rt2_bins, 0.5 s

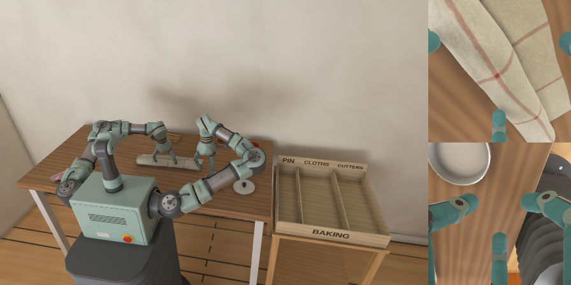R 365 -291 1041, -1 0 -100, -94 35 1, 49, tips 0 -32 146, 28 16 147, -28 16 146. L 577 0 911, 26 0 -97, 97 0 26, 124, tips 0 70 146, 61 -35 146, -60 -35 147. Base. Camera -666 -520 1880, 82 15 -55, 17 -99 -2

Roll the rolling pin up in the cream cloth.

0 128 128 128 128 128 128 167 128 128 128 128 128 128 128 128 128 139 128 127 128 128 128 32 128 128 128 128 128 128 128 128 128 128 128 128
